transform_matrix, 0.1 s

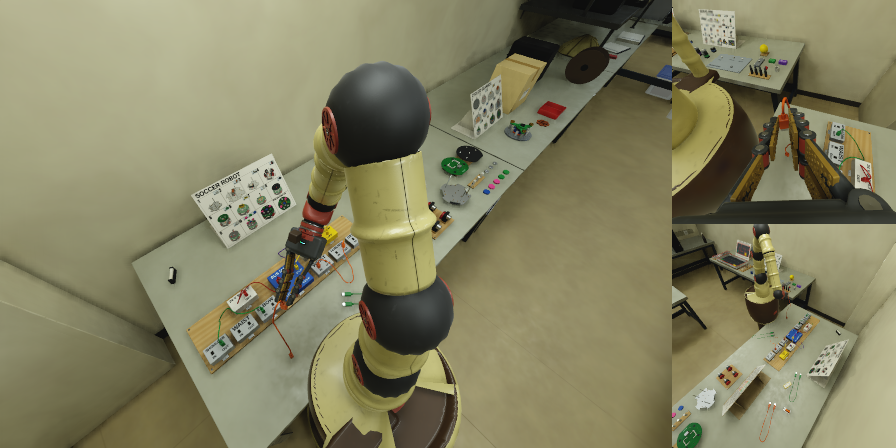R 310 50 421, -29 76 -58, 93 36 0, 15. Base. Camera 28 141 1083, 44 -42 -79, -69 -72 0
matrix: -0.205 0.934 -0.292 0.310 0.547 0.357 0.758 0.050 0.812 -0.004 -0.584 0.421; gripper: 0.015
base: 0.000 0.000 0.000

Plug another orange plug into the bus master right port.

matrix: -0.189 0.946 -0.263 0.348 0.558 0.324 0.764 0.009 0.808 -0.002 -0.590 0.382; gripper: 0.000
